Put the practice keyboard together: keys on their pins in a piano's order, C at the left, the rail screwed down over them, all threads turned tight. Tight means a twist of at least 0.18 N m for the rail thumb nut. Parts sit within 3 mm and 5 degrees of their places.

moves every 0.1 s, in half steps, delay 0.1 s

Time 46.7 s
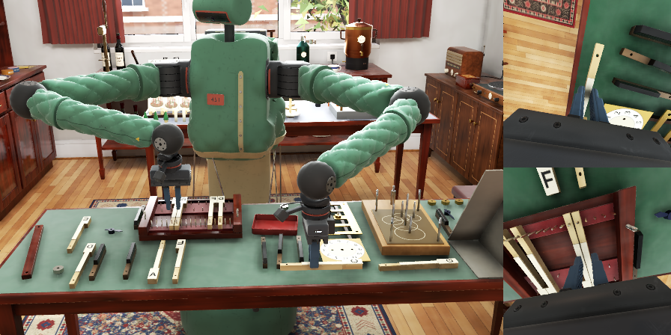C520 R441661598499600509400500496017e328589647 L536665526500600500497500600011e614593625

R498484474498532501500 L476450531500480500500
R498490465497560504500e517494489 L463464551500462500500
R497492459497582506500e519490485 L450470569500448500500e497490499
R496492450497598508500e524492481 L436480590502438499500
R495492448497602506500e526494480 L426482600500436500500
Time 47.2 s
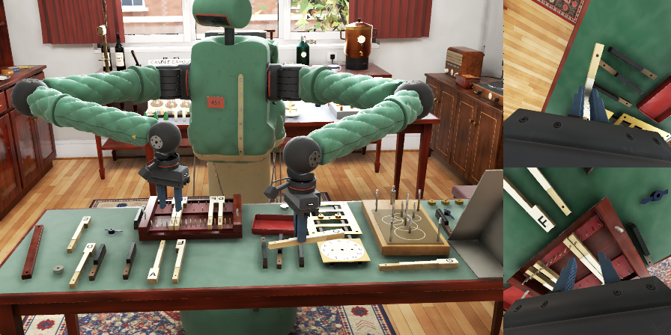C520 R440657588500600507411496546040e330587646 L527654538500600500466500594011e617589627

R495500448497602506500e526498480 L420494610500434500500
R495500446497604506500e525496483 L415496614502432499500
R495498444497606506500e527492482 L414490615502432499500
R495502448496604505500e529502478 L417494613501436502500
R496500445496604505500e529498478 L416490612501436502500
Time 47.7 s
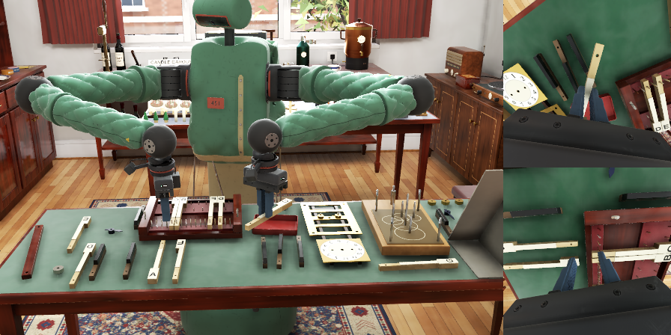C520 R439657573500600505488495599040e335585642 L505652567500600499418501557011e617585627

R495506448497604504500e531502477 L418496611500434500500
R495508448497602504500e530504480 L428500599502436499500
R496510445496604502500e532502479 L435502588501442502500
R496516450496602502500 L450510569501458502500
R499518455496602502500 L460514553500474500500
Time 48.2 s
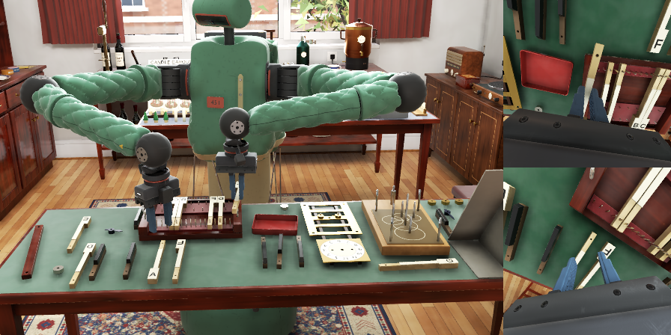C520 R438659558500600503575498566040e341583638 L487651594500600499400500504011e610582623

R498526465496592502500e527516482 L476524533502488499500
R497530472496578502500e527516482 L488530520
R498532483498548501500e523520483 L496530509
R501534493497524499500e519520485 L498526505
R501524497e513516491 L500514500
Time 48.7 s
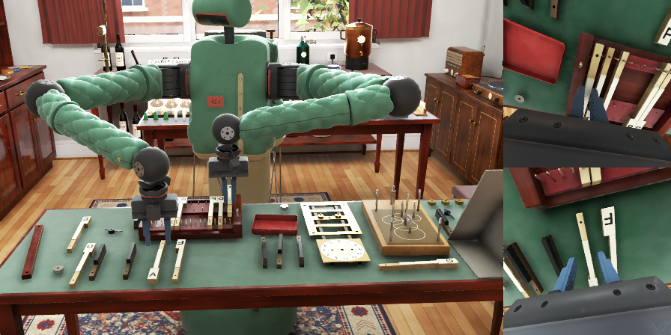C520 R438666550500600501600500505040e346586634 L482658600500600500400500496011e605584620

R498512501 L501506502
R498504501
hold
hold
hold
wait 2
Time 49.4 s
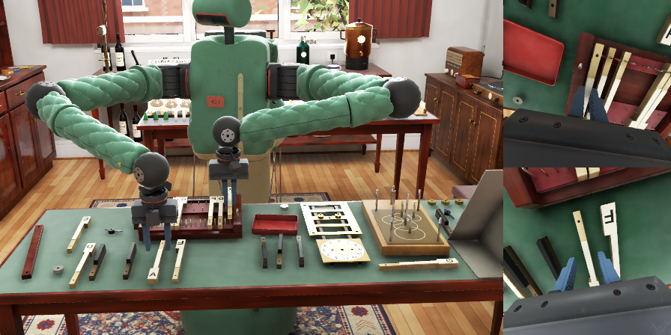C520 R438669550500600500600500504040e346587634 L482659600500600500400500496011e605585620

L501502502
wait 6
L498502501
L498504501
L499506503498498501500
L501510502
L501512502
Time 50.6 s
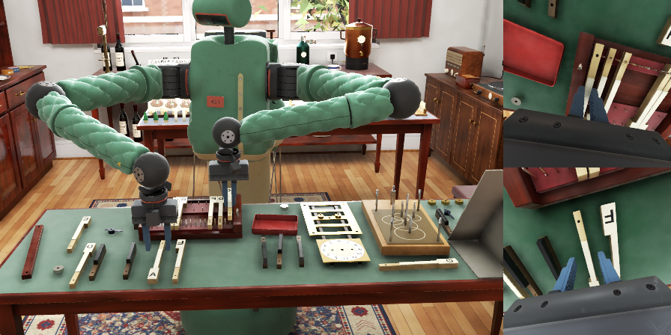C520 R438669550500600500600500504040e346587634 L482660600500600500400500495011e605586620

L501512502
L499512503
L499512503
L499512503
L501512502
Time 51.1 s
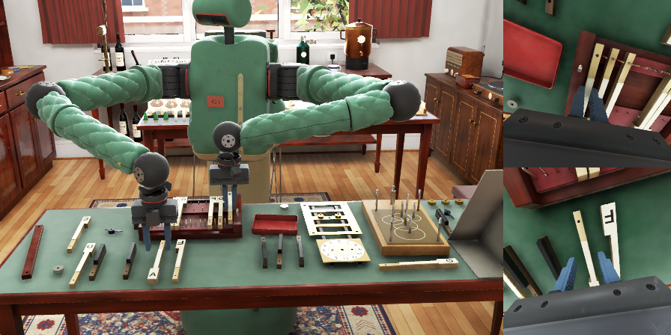C520 R438669550500600500600500504040e346587634 L482663600500600500400500495011e605587620

L500508500
hold
hold
R499508503500500500482 L499500503
R499514503
